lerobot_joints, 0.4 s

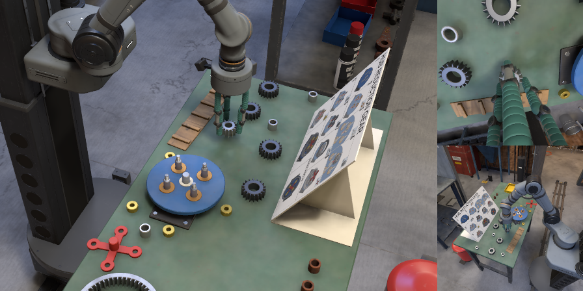R joints 37 -50 27 118 -11 40 -27, 501 -22 43, 0 0 -100, 49 -87 0, 44. Torso joints 752. Base. Camera 854 -1175 1135, -22 68 -70, 94 34 3
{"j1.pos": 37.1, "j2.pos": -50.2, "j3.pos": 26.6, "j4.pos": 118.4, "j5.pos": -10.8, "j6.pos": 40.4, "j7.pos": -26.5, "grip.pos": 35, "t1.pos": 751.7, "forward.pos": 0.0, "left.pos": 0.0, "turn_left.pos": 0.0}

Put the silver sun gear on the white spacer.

{"j1.pos": 42.7, "j2.pos": -45.4, "j3.pos": 18.4, "j4.pos": 116.3, "j5.pos": -14.2, "j6.pos": 52.7, "j7.pos": -40.4, "grip.pos": 29, "t1.pos": 751.8, "forward.pos": 0.1, "left.pos": -0.2, "turn_left.pos": 0.0}
